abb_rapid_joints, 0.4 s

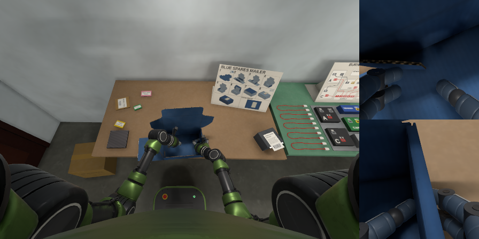R joints -6 -18 88 58 -38 40, 470 -143 846, 73 -7 -68, -3 -100 8, 3, tips 0 -10 141, 12 10 146, -12 11 146. L joints -20 -7 94 33 -71 70, 460 46 875, 44 0 -90, -38 -91 -19, 38, tips 0 28 146, 12 -26 146, -12 -27 147. Torso joints 781. Base. Head 0 60. Camera 95 0 1771, 50 0 -87, 0 -100 0
T_ROB_R: MoveAbsJ [-6.2,-18.3,88.3,58.2,-37.6,40.5], vmax, fine, tool0;
T_ROB_R: g_MoveTo 3.2;
T_ROB_R: Set_thumb [0.0,-9.8,141.5];
T_ROB_R: Set_index [11.5,10.3,145.9];
T_ROB_R: Set_middle [-11.5,10.5,145.6];
T_ROB_L: MoveAbsJ [-19.9,-7.2,93.8,32.9,-70.9,69.9], vmax, fine, tool0;
T_ROB_L: g_MoveTo 37.9;
T_ROB_L: Set_thumb [0.0,28.2,145.6];
T_ROB_L: Set_index [11.5,-26.4,146.4];
T_ROB_L: Set_middle [-11.5,-27.1,146.7];
Set_torso [781.5];
Set_base [0.0,0.0,0.0];
Set_head [-0.1,60.1];

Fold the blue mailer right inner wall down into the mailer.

T_ROB_R: MoveAbsJ [-5.7,-17.9,86.6,60.8,-37.8,37.2], vmax, fine, tool0;
T_ROB_R: g_MoveTo 0.0;
T_ROB_R: Set_thumb [0.0,3.0,135.7];
T_ROB_R: Set_index [11.5,-7.4,138.7];
T_ROB_R: Set_middle [-11.5,-6.2,138.6];
T_ROB_L: MoveAbsJ [-19.3,-8.8,98.1,32.6,-73.6,70.9], vmax, fine, tool0;
T_ROB_L: g_MoveTo 38.9;
T_ROB_L: Set_thumb [0.0,28.3,145.5];
T_ROB_L: Set_index [11.5,-27.9,147.0];
T_ROB_L: Set_middle [-11.5,-27.2,147.0];
